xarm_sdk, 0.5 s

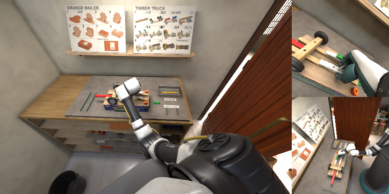R 573 -254 142, 10 8 -99, 81 -58 4, 12, tips 15 27 125, 15 66 126, 6 43 73, -10 40 64, -21 39 59. Base. Head -33 46. Camera 60 -46 689, 59 -37 -72, -54 -84 0
arm.set_servo_cartesian([572.6, -254.4, 141.9, 177.8, -7.0, 54.5])
arm.set_gripper_position(108)
arm.move_thumb(14.9, 27.0, 124.6)
arm.move_index(15.4, 65.7, 125.8)
arm.move_middle(6.4, 42.6, 72.8)
arm.move_ring(-10.0, 40.2, 64.1)
arm.move_little(-21.5, 39.1, 59.0)
base.move(0.0, 0.0, 0.0)
head.move(-32.5, 45.9)

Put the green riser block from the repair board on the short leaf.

arm.set_servo_cartesian([568.6, -263.5, 212.8, 177.8, -7.0, 54.5])
arm.set_gripper_position(140)
arm.move_thumb(14.9, 25.0, 124.6)
arm.move_index(14.4, 68.7, 125.8)
arm.move_middle(6.4, 43.1, 73.6)
arm.move_ring(-10.0, 40.2, 65.5)
arm.move_little(-20.8, 39.2, 58.6)
base.move(0.0, 0.2, 0.0)
